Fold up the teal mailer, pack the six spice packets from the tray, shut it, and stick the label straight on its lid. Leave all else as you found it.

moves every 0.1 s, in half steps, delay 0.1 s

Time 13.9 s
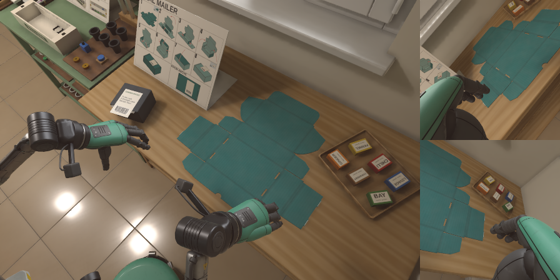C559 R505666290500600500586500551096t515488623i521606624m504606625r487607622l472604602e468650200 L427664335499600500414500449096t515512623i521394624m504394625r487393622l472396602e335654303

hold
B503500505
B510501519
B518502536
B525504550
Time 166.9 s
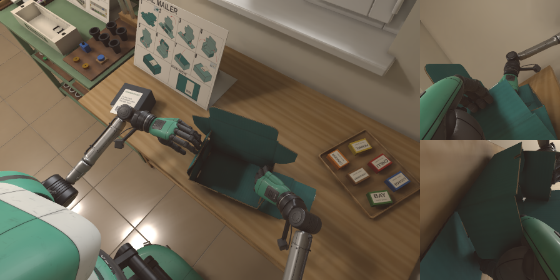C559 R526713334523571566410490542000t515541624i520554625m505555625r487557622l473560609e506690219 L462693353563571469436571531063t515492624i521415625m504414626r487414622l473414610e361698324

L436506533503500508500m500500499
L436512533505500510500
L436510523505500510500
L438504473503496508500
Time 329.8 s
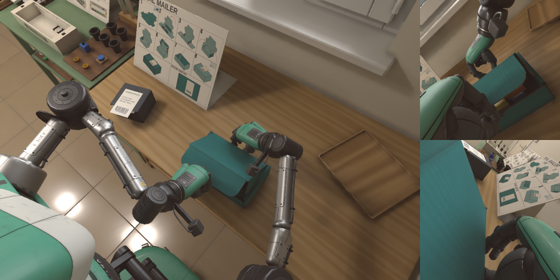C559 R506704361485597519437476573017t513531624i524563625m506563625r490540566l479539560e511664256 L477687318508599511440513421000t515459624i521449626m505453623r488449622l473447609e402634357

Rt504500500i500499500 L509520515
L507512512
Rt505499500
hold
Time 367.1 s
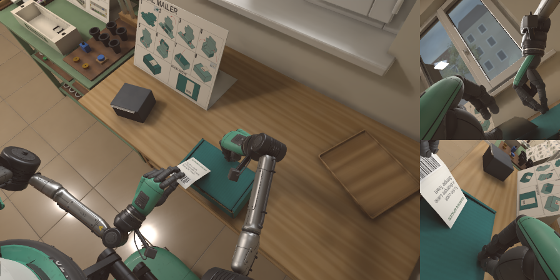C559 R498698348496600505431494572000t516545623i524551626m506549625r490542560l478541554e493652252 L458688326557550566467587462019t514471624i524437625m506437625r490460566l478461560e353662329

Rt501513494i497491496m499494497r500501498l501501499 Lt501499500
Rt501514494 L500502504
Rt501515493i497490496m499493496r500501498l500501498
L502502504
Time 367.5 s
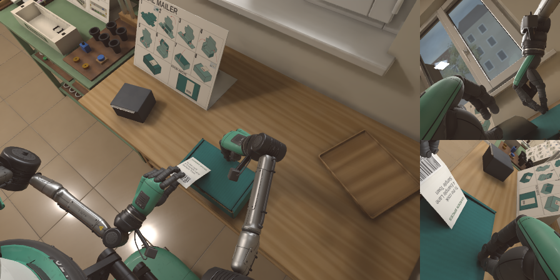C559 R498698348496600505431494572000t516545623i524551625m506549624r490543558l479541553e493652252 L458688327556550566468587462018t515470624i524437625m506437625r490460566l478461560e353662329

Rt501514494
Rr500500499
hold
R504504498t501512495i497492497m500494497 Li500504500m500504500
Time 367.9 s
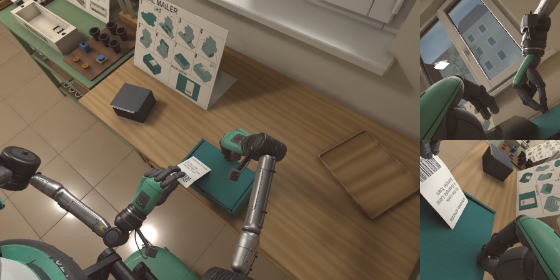C559 R498698348496600505431494572000t516546623i525550625m506549624r490543556l478542551e493652252 L458688327556550566468587462017t515470624i524437625m506437625r490460566l478461560e353662329

R506490496t501511496i497493497m500495498 L502500502
R511476489t501510496i497493497 L502502502i500504500m500505500
R519468481500498500500t500510496m499496498 L502504502i500504500m500505500
R530468470t499502499i499497499m499499499r500501498l500501499 Li500504500m500505500
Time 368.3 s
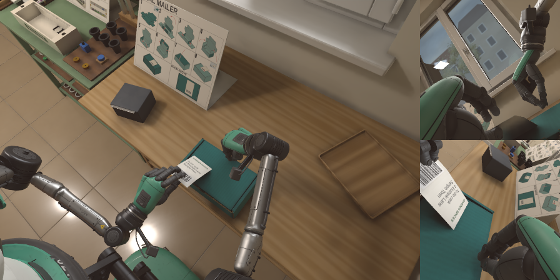C559 R500695346496600504431495572000t516545623i524551626m507549625r490543556l478542551e494652251 L458688327556550566467587462013t515470624i524441625m506442625r490460566l478461560e353662329

R537468461500498500500t500500499i499498499m499500500r500500501l501500501 L500502502i500504500m500505500
R543472457500496500500m499500500r500499502l501499502 L502502502i500504500m500505500
R545474455r500499504l501498503 Li500504500
R535478465498498500500r500499503l501499503 Lt500498500m501500500
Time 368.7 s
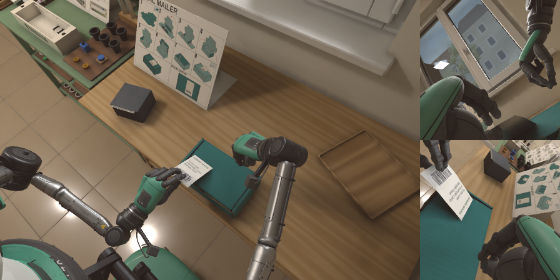C559 R508688338496600504430494571000t516543623i524551625m505549625r490542557l478541552e499652245 L459689328556550566467587462008t515470624i524446625m506448625r490460566l478461560e354662329

R517490483 Lt500494499i499501499m500501499l501500499
Rt500501500l500500501 Lt501490498i499501499m500502498r500500497l501500497
Lt501489497i499502499m499504498
Li499502499r500500497l501500497
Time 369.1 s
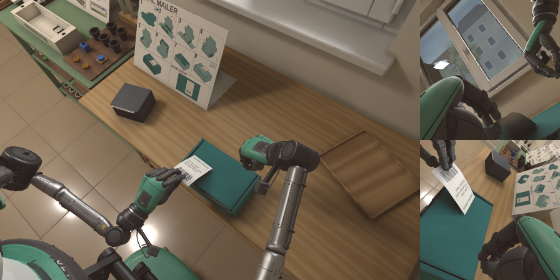C559 R511686335496600504429495570000t516543623i524551625m505549625r490542560l479541554e501652243 L459689328556550566468587462000t516463623i523448624m506450624r490460564l479461558e354662329

Ri500498500r500500501 Lt500493498i499504499m500504499r500500497l501500497
Lr500500497
Li499504499m500504498r500500497l500500498
Ri499498499 Lt500493498i499505499m499505498r500500497l500500498
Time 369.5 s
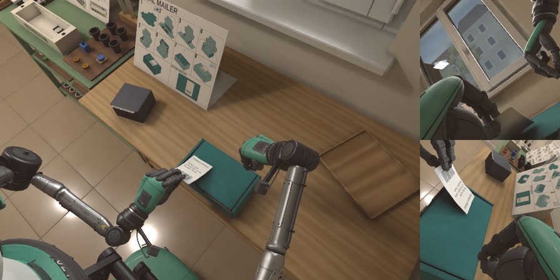C559 R511686335496600504429495570000t516543623i525551626m505549625r490542561l478540554e501651243 L459689328556550566467587462000t516462623i523449625m506451624r490460561l480461555e354662329

L498498498l500500498
Lt500492497r500499498l500499498
Lt501491497
Lr499499499
Rm501500500 Lr499499499l500499499
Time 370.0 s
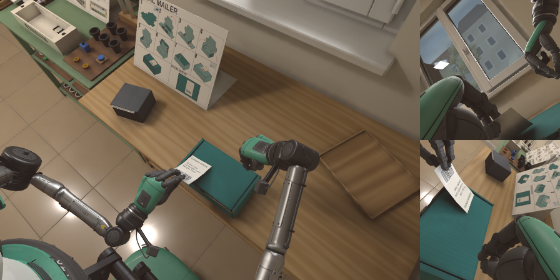C559 R511686335496600504429495570000t516543623i524551626m505549625r490542561l478540554e501651243 L458689327556550566468587462000t515462623i523450625m506452624r491460558l479460552e354662329

L500498500
L504486504
L509474509t500491497r500498499l500499499
L513466511
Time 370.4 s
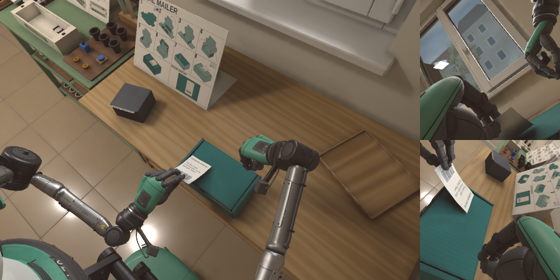C559 R511686335496600504429495570000t516543623i524551626m506549625r490542561l478540554e501651243 L459688328556550566467587462000t515462623i523450625m506452624r490459557l478459551e354662330

L519464509
L526466502
L536470497500498500500
L544482493500496500500
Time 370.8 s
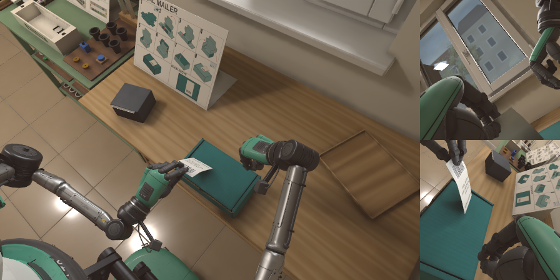C559 R511686335496600504429495570000t516543623i524551626m506549625r490542561l478540554e501651243 L463680330556550566467587462000t515462623i523450625m506452624r490457556l478458551e356661331

L551492490e553516490
L553498488500496500500e557516488
L549500486498496500500e553516482
L529500490
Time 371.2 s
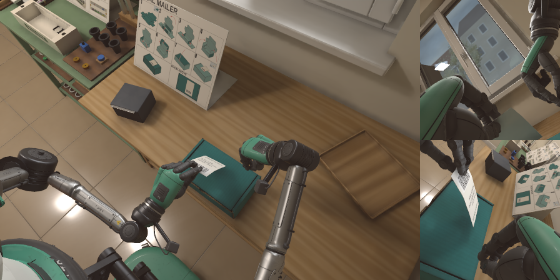C559 R511686335497600504429495570000t516543623i524551626m506549625r490542561l478540554e501651243 L474678328554550568469587462000t515462623i523450625m506452624r490457556l478458551e367665328

Rt500501499 L510500495
Rm499500500
hold
L500500502
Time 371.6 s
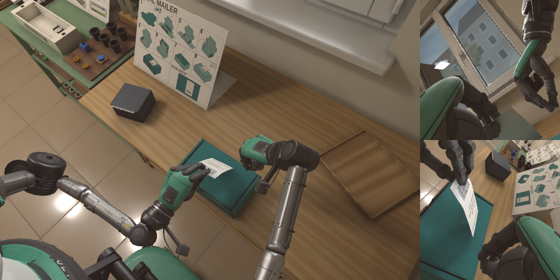C559 R511686335496600504429495570000t516543623i524551626m506549625r490542561l478540554e501651243 L478678327554550568469586461000t515462623i523450625m506452624r490457556l478458551e371666327

L505502510504506504500i499505498
L509504517506512506500
R500498500m501500500 L511504519507516508500
L511506519505514508500
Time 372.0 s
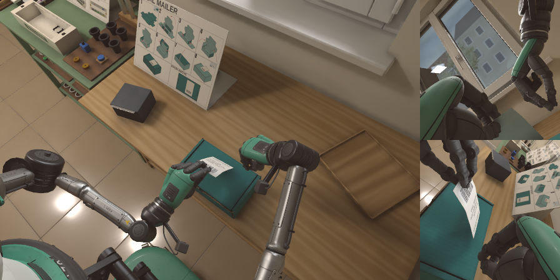C559 R511686335496600504429495570000t516543623i524551626m505549625r490542561l478540554e501651243 L479679328555550567465587464000t515462623i523450625m506452624r490457556l478458551e369665329

L511512515502508504500
R498500500 L511518513
R488502501 L504522504500502500500
R476506504i499498499 L496522494
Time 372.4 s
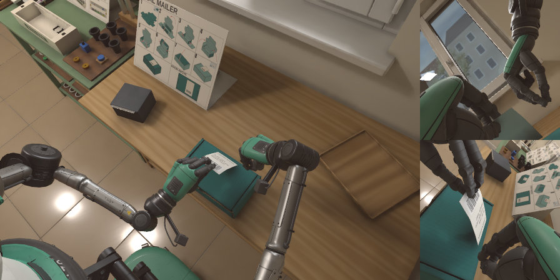C559 R511686335496600504429495570000t516542623i524551626m506549625r490542561l478540554e501651243 L481682332558550564460586469000t515462623i523450625m506452624r490457556l478458551e369663331

R468506504 L489524489
R468506504 L487526485
R470506504 L487534483e499508492
R470506504 L487540483e501508492
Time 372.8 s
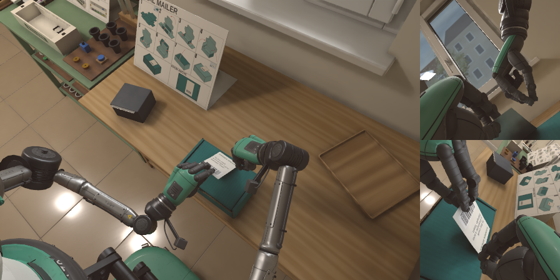C559 R505687336497600504429495570000t516542623i524551625m506549625r490542561l478540554e500654242 L480687330559550564460586469000t515462623i523450625m506452624r490457556l478458551e368664329

R470506504 L489538487
R472506504 L493532488
R482504501 L496518494
L498506498
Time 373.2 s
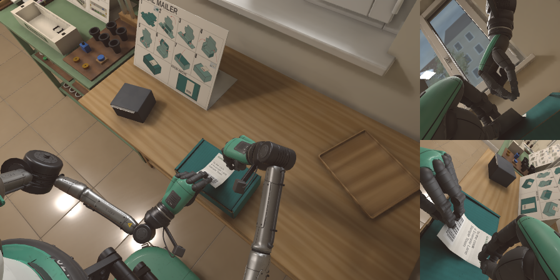C559 R499689337496600504429495570000t516542623i524551625m506549625r490542561l478540554e497656242 L477695327559550564460586469000t515462623i523450625m506452624r490457556l478458551e368666327

hold
L500500500
R496500500
R481510509 L500500498500496500500
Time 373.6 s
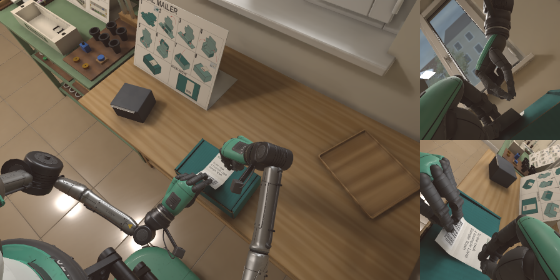C559 R498689337496600504429495570000t516542623i524551625m506549625r490542561l478540554e497656242 L477696327559550563460586469000t515462623i523450625m506452624r490457556l478458551e368666327

R467520517 L500500498500494500500t499492498
R465524517e492502505
R473524514e502498500
R484522507e502498498
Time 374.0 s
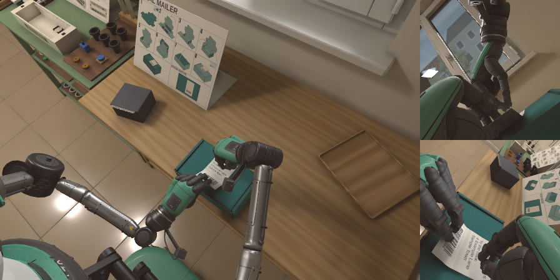C559 R493693339496600503429495570000t516542623i524551625m506549625r490542561l478540554e495657243 L477696326557550565461586468000t515462624i523450625m506452625r490457556l478458551e369667326

R494522502
R500522500
R500520498
R500514498500502500500
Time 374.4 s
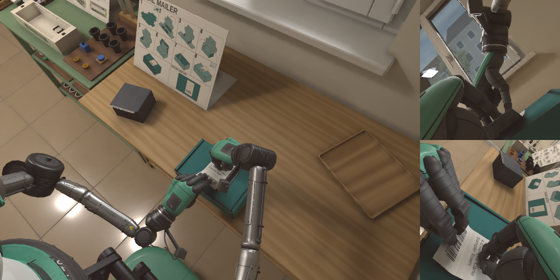C559 R491698341496600504429495570000t516542623i524550625m506549625r490542561l478540554e495657243 L477696326557550565461586468000t515462624i523450625m506452625r490457556l478458551e369667326

Rt501506498i499497499m500498499 Lt500491497i499506498m500505498
R502512498500500500500t501510497i499495498m500496498r500500498l500500499
Rl500501498
Rr500501497
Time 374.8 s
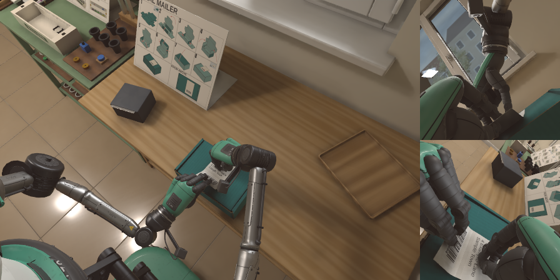C559 R491698341496600504429494571000t516543623i524550625m506549624r490542560l478540554e495657243 L477696327557550565461586468000t515463624i523451625m506452625r490457556l478458551e369667326

Rt500510497r500501497l500501498 Lt500492497i499504498m500504498
L500496498t500497499i500501499m500501499
L502496500t500501500i500499500m500499500
Rt500509497 L502494500t500501500i500498500m500498500
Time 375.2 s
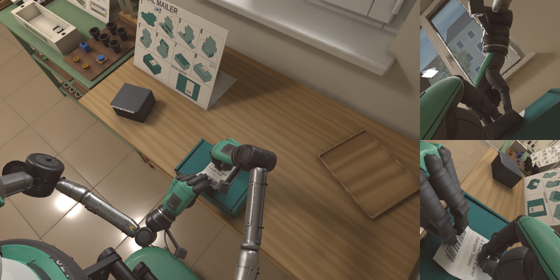C559 R491698341496600505430494571000t516544623i524550625m506549624r490542557l478542552e495657243 L477696327557550565461586468000t515463624i523451625m506452625r490457556l478458551e369667326

Lt500502500i500498500m500498500
L500496500t500502499i500497500m500497500
Rr499501499l500500499 Lt501505499i500492500m500492500r500501501l500501501
Lt500509500i500487501m500486501r500501502
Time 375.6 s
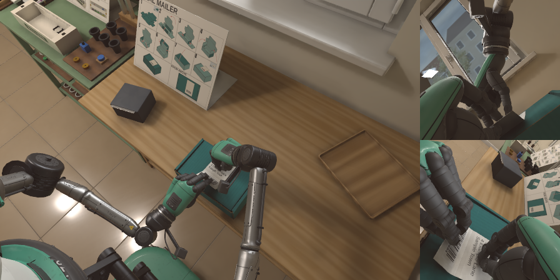C559 R491698341496600505430494571000t516544623i524550625m506549624r490542557l478542551e495657243 L477696327557550565461586468003t515467624i523449625m506450625r490457556l478458551e369667326

L500496500t500509500r500502506l500501504
Lt500507500r500501504l501503505
Lm500497500r500502504l501502506
Lr500502503l500500503
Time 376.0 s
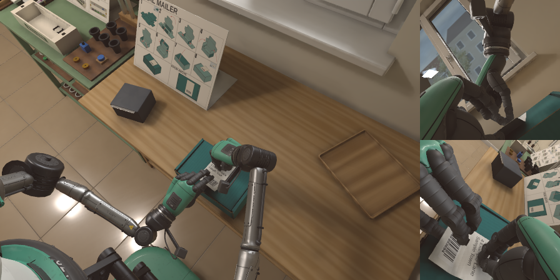C559 R491698341496600505430494571000t516544623i524550625m506549624r489543556l478542551e495657243 L477695327557550565461586468026t515477624i523436626m506436626r490459561l478460554e369667326

Lt500499500r500501503l500499503
Ll501500502
Lt500498500r500500502l501500501
Lt499498500r500499502l501500501
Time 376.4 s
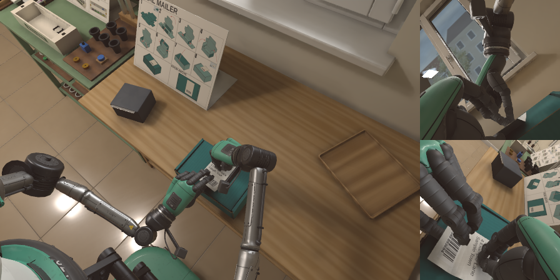C559 R491698341496600505430494571000t516544623i524550625m506549624r489543556l478542551e495657243 L477695327557550565461586468027t515478624i523436626m506435626r490461564l478461559e369667326

L500496500t499497500l500500501
L500494500
L498494498
L494494494t499498500
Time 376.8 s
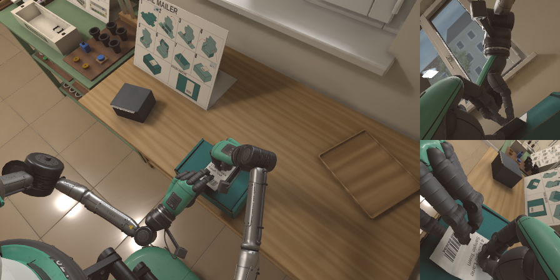C559 R491698341496600505430494571000t516544623i524550625m506549624r489543556l478542551e495657243 L477694327557550565461586468025t515476625i523436626m506435626r490460566l479461560e369667326

L489496489t499497499
L489498485
L491498487
Lt500496499
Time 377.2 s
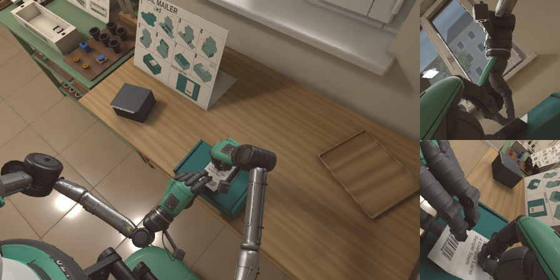C559 R491698341496600504429494571000t516544623i525551625m506549624r489543556l478542551e495657243 L476694325557550565461586468026t515476625i523436626m506435626r490460566l479461560e368667326

hold
hold
Lt500498501
hold
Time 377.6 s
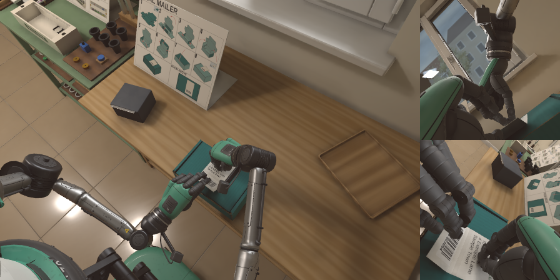C559 R491698341496600505429494571000t516544623i525551625m506549624r489543556l478542551e495657243 L475694324557550565461586468022t515473624i523436626m506435626r490460566l479461560e367667326

L502500504
hold
hold
L502502502
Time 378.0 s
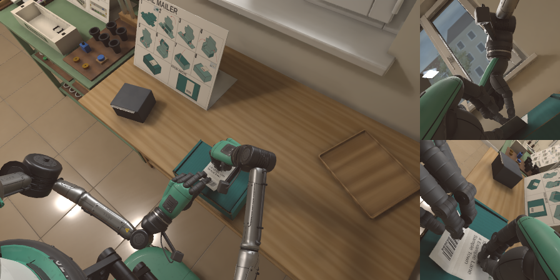C559 R491698341496600505429494571000t516545623i525551625m506549624r489543556l478542551e495657243 L475694324557550565461586468021t515471625i523436626m506435626r490460566l479461560e367667326

hold
hold
R502516500
R504518500 L500500500
R504520500 L493496490
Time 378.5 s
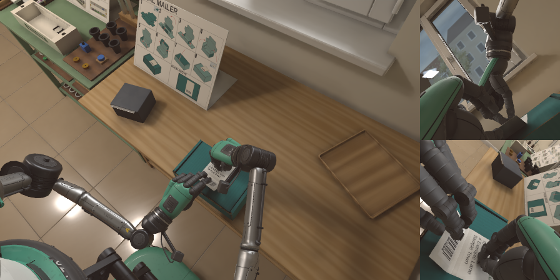C559 R491698341496600505429494571000t516544623i525551625m506549624r489543556l478542551e495657243 L475694324557550565461586468021t515471625i523436626m506435626r490460566l479461560e367667326

L487492485
L491494491
L498498498
L502500502
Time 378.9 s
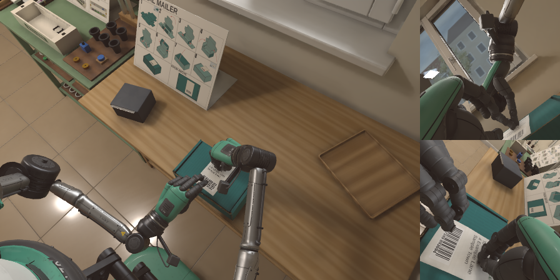C559 R491698341496600505429494571000t516545623i525551625m506549624r489543556l478542551e495657243 L473692322557550565461586468021t515471625i523436626m506435626r490460566l479461560e366667325

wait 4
L504500504
hold
hold
hold
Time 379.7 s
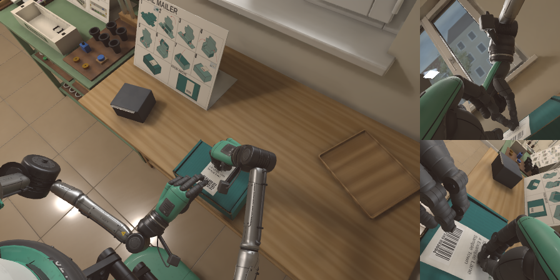C559 R491698341496600505429494571000t516545623i525551625m506549624r489543556l478542551e495657243 L474692322557550565461586468021t515471625i523436626m506435626r490460566l479461560e366667325

R504506500 L482506473488490501500e501512484
R504490500 L464514449474482504500e499524464
R504476500 L471540456473486510500e495522464
R500466500 L486564477475492514500e498514474
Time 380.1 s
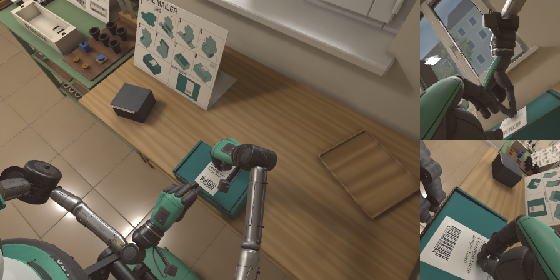C559 R491697341496600504429494571000t516544623i525551625m507549624r489543556l478542551e495657243 L469695315551559563462581455021t515471625i523436626m506435626r490460566l479461560e366670322

R498478498 L496568494481496513500
L502556502487500509500
L509538511
L513520519498500502500
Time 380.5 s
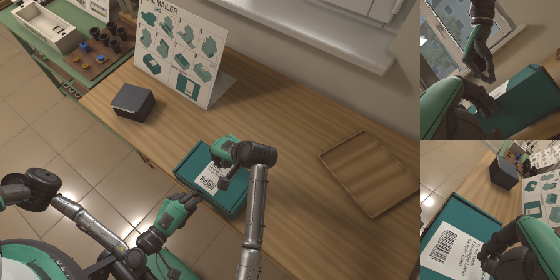C559 R491693340496600504429494571000t516544623i525551625m507549624r489543556l478542551e496656243 L468708314544570556457571445021t515471625i523436626m506435626r490460566l479461560e366672318

R500500500 L518506523
Rt499501500i499497499m499500500 L518500523
Rr500499502l501500502 L520498527
Rt500501499i499498499r500499503l501499503 L522498528
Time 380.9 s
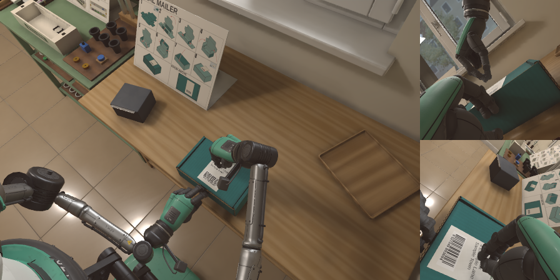C559 R491693340496600504429494571000t516544624i525551625m506549625r489543556l478542551e496656243 L472710319544570556457571445020t515471625i523436626m506435625r490460566l479461560e368672318

L522498528
Rr500499502l501499502 L518498523e513492513
L494494496
Rr500499501 L468488470
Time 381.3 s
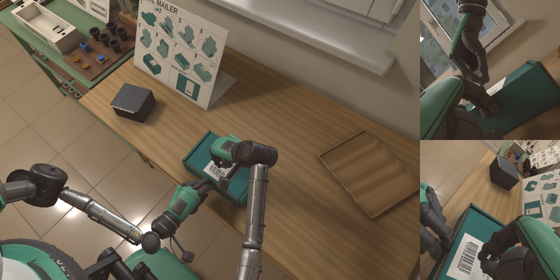C559 R491693340496600504429494571000t516543623i524551625m506550625r490542559l478540554e496656243 L476709324544570556457571445020t515471625i523436626m506435625r490460566l479461560e371671320

Rl500500501 L452478472498500502500
Rr500500501 L447470490496500502500
L447466510496500502500
L448462524496500502500
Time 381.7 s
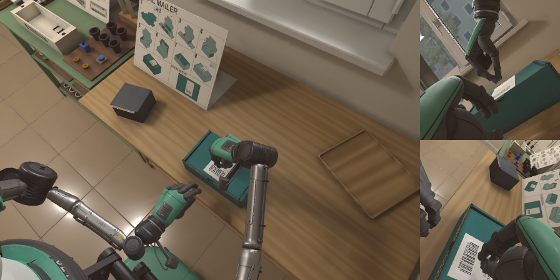C559 R491693340496600504429494571000t516543623i524551625m506550625r490541560l478540555e496656243 L465704320543572554456569443020t515471625i523436626m506435625r490460566l479461560e363670321

L446460528496500502500e448466534
L450464524498500504500
L469478514
L490492505
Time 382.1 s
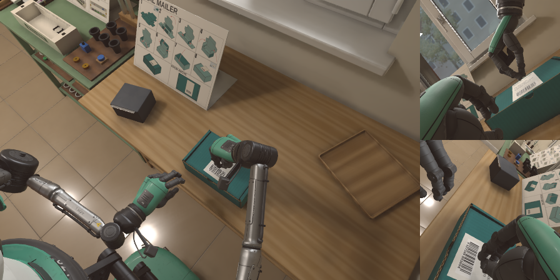C559 R491693341496600504429494571000t516543623i524551625m506550625r490541561l478540555e496657243 L455696325541574553454567442020t515471625i523436626m506435625r490460566l479461560e352663328

hold
L500500500
R498502498
R487508489
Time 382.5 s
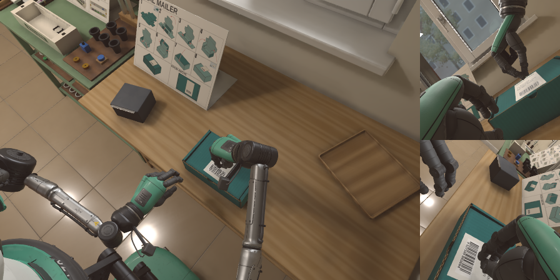C559 R491693340496600504429494571000t516543623i524551625m506550625r490541561l478540555e496656243 L454696325541574553454567442020t515471625i523436626m506435625r490460566l479461560e350662328

R478516480
R485520483i499498500
R495520492
R500520498
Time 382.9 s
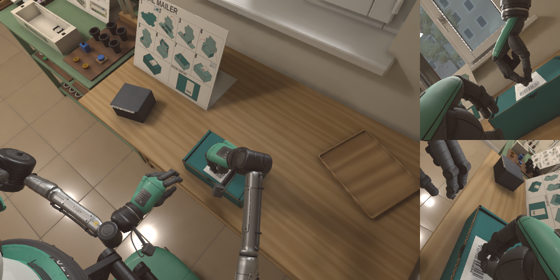C559 R488696337496600504430494571000t516543623i524552626m506550625r490541561l478540555e495659240 L454696325541574553454567442020t515471625i523436626m506435625r490460566l479461560e350662328

R498520500
R498512500
Rt500504499i499497499m501499500
Rt500509498i498495498m500497499r500500499l501500499 L502500502498500500500
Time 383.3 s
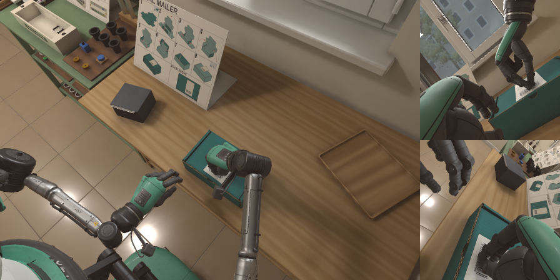C559 R488698337496600505429494571000t516543623i524550626m505549624r490541561l478540555e495660239 L454696325541574553454567442020t515471625i523436626m506435625r490460566l479461560e350662328

Rt501510497i498494497m500496498r500501497l501501498
hold
R500508500i499495498m500497498 L498498502t500502500i500498500m500498500
R502492498t500500499i500502500m500504500r500499501l501499501 L489490511t500507500i500492500m500493500
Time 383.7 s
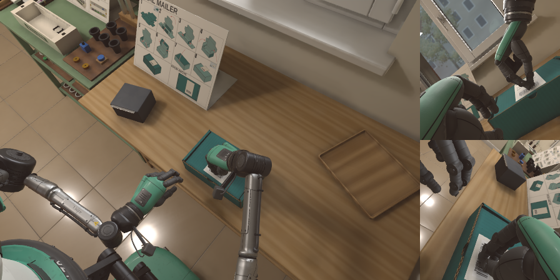C559 R488698337496600504429494571000t516544623i524551625m506549624r490542558l479541553e495660239 L454696325541574552454567442020t515471625i523436626m506435625r490460566l479461560e350662328

R504474496t499484501i501514501m500516501r500498504l500499502 L477482520t500513500i500487500m500488500
R515456485502500502500t499473502i502525501m501528502r500500504l501498505 L474478522
R528450468504500506500t499474501i500522500m500524501r500500504l500499505 L471476520
R543452453507502508500i499514499r500501503 L473476518m500498500
